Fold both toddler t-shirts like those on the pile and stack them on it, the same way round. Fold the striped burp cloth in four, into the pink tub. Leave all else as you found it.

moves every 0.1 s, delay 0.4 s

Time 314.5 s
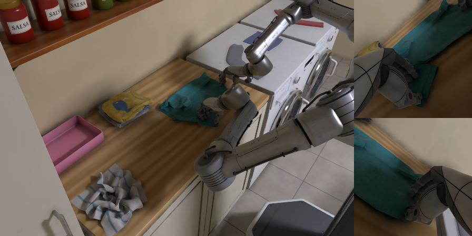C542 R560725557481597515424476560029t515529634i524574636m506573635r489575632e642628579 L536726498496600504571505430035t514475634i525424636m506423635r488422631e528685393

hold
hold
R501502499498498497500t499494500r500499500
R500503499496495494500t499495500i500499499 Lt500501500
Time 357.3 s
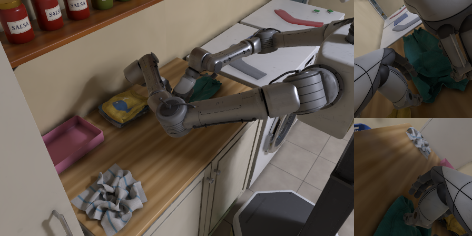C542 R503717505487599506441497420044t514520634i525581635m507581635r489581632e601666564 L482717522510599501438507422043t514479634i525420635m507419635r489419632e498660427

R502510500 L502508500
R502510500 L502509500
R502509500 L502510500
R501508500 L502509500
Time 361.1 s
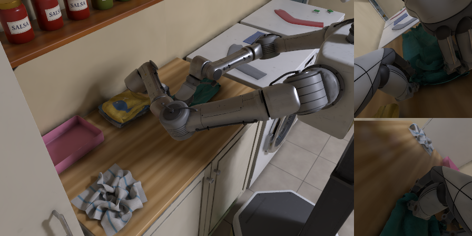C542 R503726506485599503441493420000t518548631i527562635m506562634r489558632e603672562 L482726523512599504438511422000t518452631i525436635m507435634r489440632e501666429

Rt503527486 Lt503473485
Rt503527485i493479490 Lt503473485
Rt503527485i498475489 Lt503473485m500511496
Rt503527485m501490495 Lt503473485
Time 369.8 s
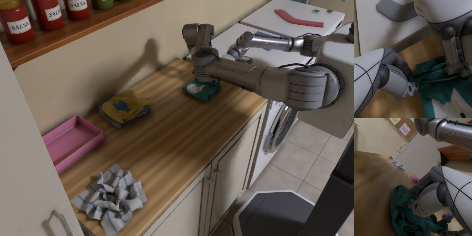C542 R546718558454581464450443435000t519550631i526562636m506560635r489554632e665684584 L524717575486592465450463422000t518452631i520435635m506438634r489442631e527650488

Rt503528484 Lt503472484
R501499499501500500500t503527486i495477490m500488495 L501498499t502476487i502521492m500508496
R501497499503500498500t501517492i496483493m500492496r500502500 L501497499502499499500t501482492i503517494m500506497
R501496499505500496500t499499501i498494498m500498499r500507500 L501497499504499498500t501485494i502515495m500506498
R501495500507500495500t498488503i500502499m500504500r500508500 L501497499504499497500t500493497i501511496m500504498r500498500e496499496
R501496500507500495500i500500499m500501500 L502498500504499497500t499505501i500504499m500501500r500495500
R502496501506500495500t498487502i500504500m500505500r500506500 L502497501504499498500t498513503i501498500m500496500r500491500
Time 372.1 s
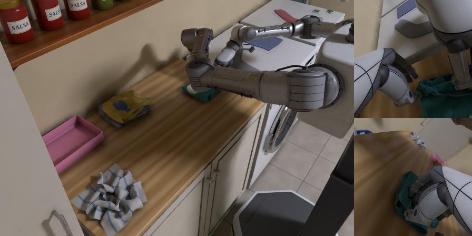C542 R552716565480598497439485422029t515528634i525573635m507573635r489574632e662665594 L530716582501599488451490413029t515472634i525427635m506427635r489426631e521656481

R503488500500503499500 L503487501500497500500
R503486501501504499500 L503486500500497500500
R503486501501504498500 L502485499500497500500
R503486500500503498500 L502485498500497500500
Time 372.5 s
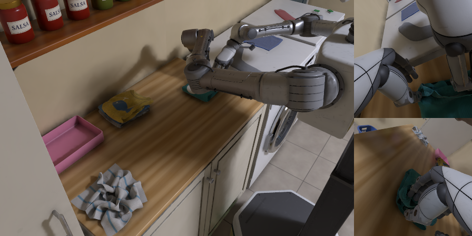C542 R553715567484599501437490423029t515528634i525573635m507573635r489574632e662662595 L531715583503599491454493411029t515472634i525427635m506426635r489426631e521657479

R503487501499504498500t500499500i500501500m500501500r500501500 L501486498500496500500t500501500i500499500m500499500r500499500
R502488502499509497500 L500487497500493500500
R501488503499514496500t500498500i500502500m500502500r500502500 L499488495499490499500t500502500i500498500m500498500r500498500
R500489503499516496500 L497489492499489499500
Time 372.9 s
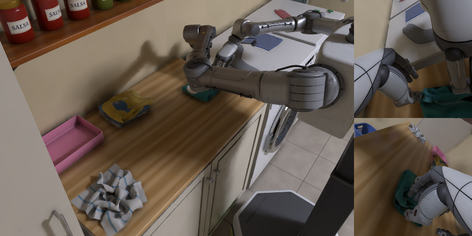C542 R554709568486599502433493426029t515528634i525573635m507573635r489574632e663659596 L532709584503599490459493409029t515472634i525427635m506426635r489426631e519655479

R500489504498516496500t500498500i500502500m500502500r500502500 L495489489499489500500t500502500i500498500m500498500r500498500
R500489506498516496500 L494489487499488500500e490496489
R499489507499516495500t500498500i500502500m500502500r500502500 L493489485499488499500t500502500i500498500m500498500r500498500e489495487
R498489508499516495500 L491489483499489499500
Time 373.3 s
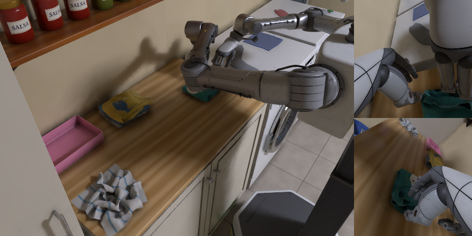C542 R555704569492600502422495438032t515527634i525575635m507575635r489576632e664656597 L532704583505599490469492405032t515473634i525425635m506425635r489424632e517653477

R497489508499516496500t500498500i500502500m500502500r500502500 L489489480499489499500t500502500i500498500r500498500
R497489509498516496500 L488489478498488499500i500499500m500499500
R497489510498515496500t500498500 L487489476498488500500t500502500i500499500m500498500
R496489511499515496500i500501500m500501500 L486489475499489500500m500499500r500499500
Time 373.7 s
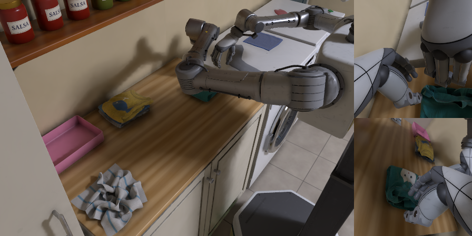C542 R555700573499600501409499459036t514525634i525577635m507577635r489578632e665654598 L529700578508599490486491401036t514475634i525423635m506423635r489422632e512652471

R496489511499516496500t500498500i500502500m500502500r500502500 L485489473499489499500t500502500i500498500m500498500r500498500
R495489511499516495500 L484489471498489499500
R495489512499516495500t500498500i500502500m500502500 L483490470498489499500t500502500i500498500m500498500
R495489513499516496500 L482490469498488499500r500499500
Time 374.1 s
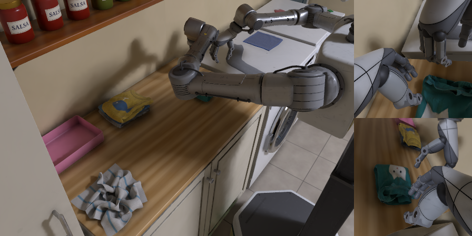C542 R554696577505600497402504481039t514523634i525579635m507579635r489579632e663652598 L524695569510599489504489401039t514477634i525421635m506421635r489421632e507651463

R495490512499514497500 L484491471498490500500
R497494506 L491495483499495500500
R500497501500502499500 L498498494
R501499500
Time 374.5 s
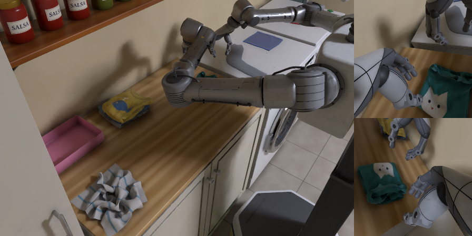C542 R552692583511599493401511505043t514521634i525581635m507581636r489581632e659650598 L517691557513599490521487403043t514479634i525419635m506419635r489419632e501650451

hold
hold
hold
hold
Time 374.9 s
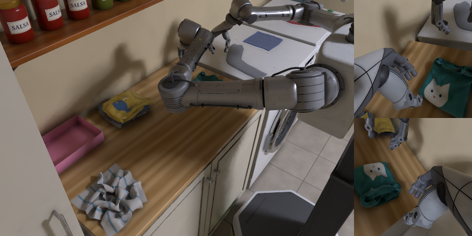C542 R551690585513599491402514515044t514521634i525581635m507581636r489581632e657648598 L514690551514598490527486405044t514479634i525419635m506419635r488418632e499650444

R500499498
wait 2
R496499492500501501500t500499500r500501500e494498500 L502504495505503501500t500499500i500501500m500501500r500501500
R491499485500502502500t500498500i500501500m500501500r500502500e491501499 L503509491510506501500t501497500i500504500m500504500r500504500
R489499482500503502500t500497500i500502500m500502500r500503500e487507497 L503512488512508501500t501492499m500502500
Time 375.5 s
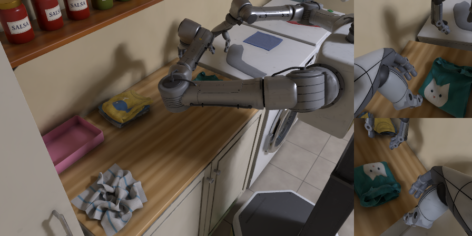C542 R551690585513599491402514515044t514521634i525581635m507581636r489581632e657648598 L514690551514598490527486405044t514479634i525419635m506419635r488418632e499650444

R489500483500503502500t500499500r500502500 L502511488512508501500t500499500i500501500r500501500
R489502484500503502500t500498500i500503500m500503500r500503500 L503512490512508501500t500498500i500503500m500503500r500503500
R490502485500503503500i500501500m500501500r500501500 L504512491511508501500t500497500i500504500m500502500r500505500
R491502486500503503500t500497500i500503500m500503500r500502500 L504513492511509501500t501483496i499510498m500505499
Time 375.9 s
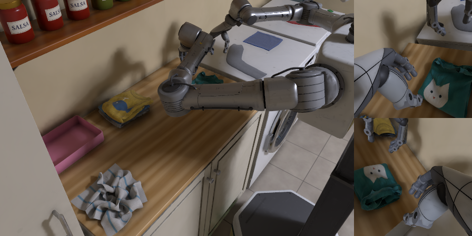C542 R549690583511599491402512516045t514520634i525581635m507581636r489582632e655648598 L514692550512599496523493403042t514478634i525420635m506420635r489420632e498653440

R492503487499503502500t500499500i500501500m500501500 L503512492512509501500t500499500i500502500m500502500r500502500e503514478
R492503487499502502500t500497500i500503500m500503500r500503500 L503512492512508501500t500501501i500502500m500504500r500502500
R492503487500502502500t500499500i500501500m500501500r500501500 L503512493512508501500t499503502i501501501m500504501r500504500
R492504487500503503500t500497500i500503500m500503500r500503500 L503512494511508501500i500503500m500504500
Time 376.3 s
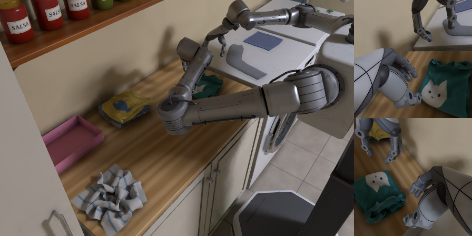C542 R544691576507599490403509521050t513518634i525584635m507584636r489585632e651652597 L515697546511599512511510401034t515474634i525425635m506423635r489424632e499661428

R493504488500503503500t500499500i500501500m500501500r500501500 L503512494511508500500t500496499m500501499r500504500
R493504489500503502500t499497500i500503500m500503500r500503500 L503513495512508500500t501484495i499509497m500505498r500503500
R494505489500503502500t500499500i500501500m500501500r500501500 L503513496512508501500t500498500i500502500m500503500r500503500
R494505490499503503500t499497500i500503500m500503500r500503500 L502513496511508501500t500501502i500502501m500503501r500503500
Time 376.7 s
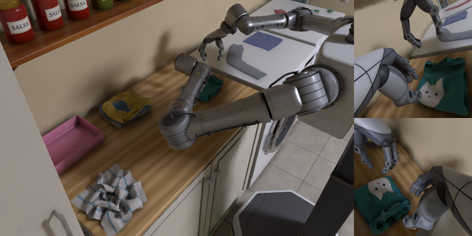C542 R540692571504599489403507524055t513515634i525587635m507587636r489587632e647655595 L516702544511596527498528404025t515470634i525429635m506428635r489428632e500668418

R495505491499502503500t500499500i500501500m500501500r500501500 L503512497511508501500t499504502m500503501r500504500
R496504493500502502500t499497500i500503500m500503500r500503500 L502510498510507501500t500499501i500503501m500504501
R497503494500502502500 L505508500508507501500t500496499i500502499m500501500e484461513
R497502494500502502500t500499500i499500500m499500500r500500499 L505507500507506500500t500501500i500501500m500501500e478435528
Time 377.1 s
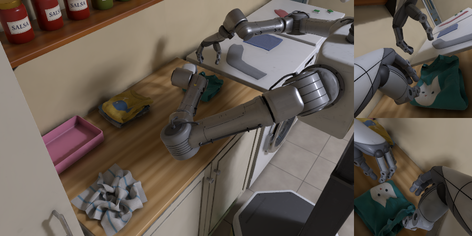C542 R536694566500599489404503529060t512513634i525589635m507589636r488590632e644659593 L517708543514590542486544411009t517460632i524436634m506432634r489433632e502671412

R498504495500502502500t500498500i500502500m499502500r500502500 L498507498505502500500t500501500i500501500e483442527
R497505494500502502500 L497508497t500493498i500505499m500503499e493471519
R496506492500502501500i500502500m500502500 L503510500t502483495i499510497m500505498e499495512
R496506492t500499500 L506510502501500500500t500501501i500499500m500501500e502507510
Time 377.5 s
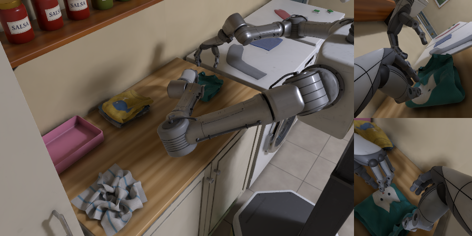C542 R534696563496599488405500532065t512511634i525592635m507592636r488592632e642663591 L519712543518583553476556421010t516463634i525436636m506436636r489436632e499663412

R496508494 L507511504t499503501i500498500e503511509
R496509495 L506511505501500500500t499507502i501496501e503510510
R497510495 L507511505e503510511
R499509496 L507510505501500500500e503509510
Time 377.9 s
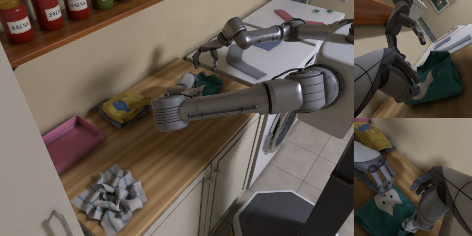C542 R532699560494599488406498535068t512509634i525593635m506594636r488594632e641666590 L517716543519580557474560424000t518456632i524442634m506438634r489437632e494649419

R500509498 L505507503e502506509
R501510499 Le501504505
R501509499 L502500500500500500500t500502501
R500509499
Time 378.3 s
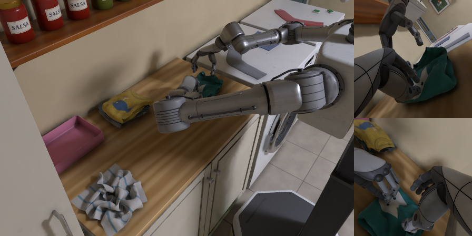C542 R530703558494599488406498535069t512509634i525594635m506594636r488594632e639669588 L519722545519579558474561425007t517461634i525438635m506437635r489437632e496653421

R500509499
R501509499 Lt499503501
R501509500
R501510500 Lt499504501
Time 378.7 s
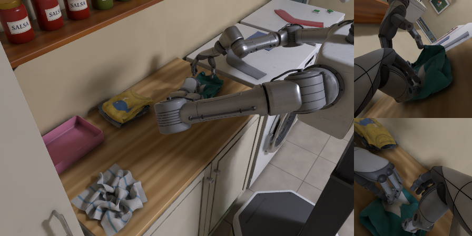C542 R530707557494599488406499535069t512509634i525594635m506594636r488594632e639671586 L520724546520579558474562425006t517460634i525438635m506437635r489437632e496655423

R501507500
hold
Lt499504501
hold
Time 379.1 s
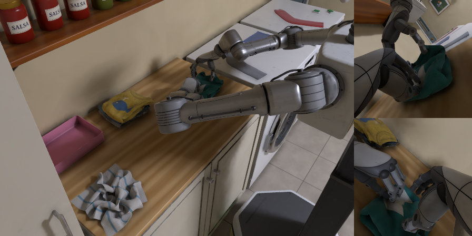C542 R529711557494599488406498535069t512509634i525594635m506594636r488594632e639674585 L520723546520579558474562425006t517460634i525438635m506437635r489437632e496655423

Lt499505501
hold
hold
R502499501
Lt499505501
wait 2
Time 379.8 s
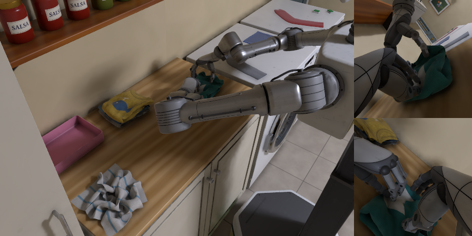C542 R529713557494599488406498535069t512509634i525594635m506594636r488594632e640675585 L520723546520579558474562426007t517461634i525438635m506437635r489437632e496655423

R505499505
R509499510
R511500512e511494506
R511500511
